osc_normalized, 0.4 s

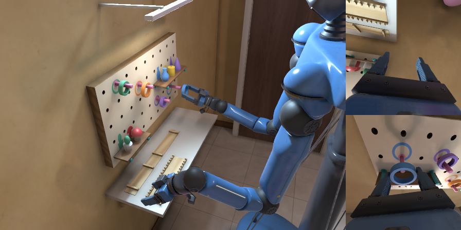R 651 -299 234, 94 8 33, 1 97 -26, 68. L 516 398 179, 77 0 -64, 0 100 0, 73. Base. Camera 143 951 949, 36 -76 -54, -91 -41 -5

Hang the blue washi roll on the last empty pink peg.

[0.040, 0.001, 0.002, 0.000, 0.000, 0.000, -0.40, 0.000, 0.000, 0.000, 0.000, 0.000, 0.000, -0.56, 0.000, 0.000, 0.000]
